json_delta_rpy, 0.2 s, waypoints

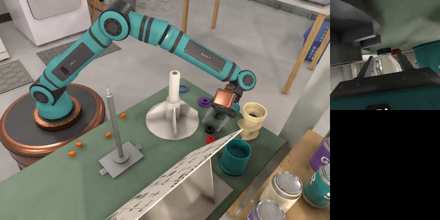R 908 171 25, -14 -83 -53, 99 -16 0, 63. Base. Camera 1092 -475 724, -39 61 -69, 84 55 2

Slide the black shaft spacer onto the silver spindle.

{"arm": {"position": {"x": -0.4, "y": -2.6, "z": -4.4}, "rotation": {"roll": -0.3, "pitch": 0.0, "yaw": 0.0}}}
